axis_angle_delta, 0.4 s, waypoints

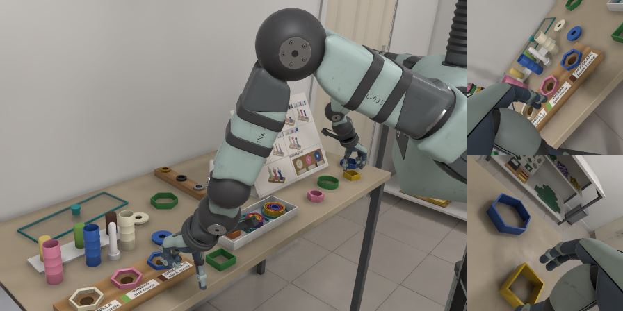R 156 -711 44, 1 0 -100, -74 -67 0, 58, tips 12 4 104, 20 75 105, 5 75 105, -8 33 56. L 500 194 147, -1 -1 -100, -86 51 0, 81, tips 12 9 104, 20 -87 105, 5 -88 105, -8 -34 55. Base. Camera 279 875 681, 19 -91 -38, -97 -22 5

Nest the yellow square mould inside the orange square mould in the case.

right position: 0.0 0.2 -2.4; rotation: 0.42 -0.14 0.90 0.8; gripper: 5.6; thumb: 0.0 0.2 0.0; index: 0.0 -0.1 0.0; middle: 0.0 -0.1 0.0; ring: 0.0 0.0 -0.1
left position: 0.0 0.0 0.0; rotation: 0.41 0.09 -0.91 0.6; thumb: 0.0 0.0 0.0; index: 0.0 -0.2 0.0; middle: 0.0 0.0 0.0; ring: 0.0 0.0 0.0
base: 0.0 0.0 0.0
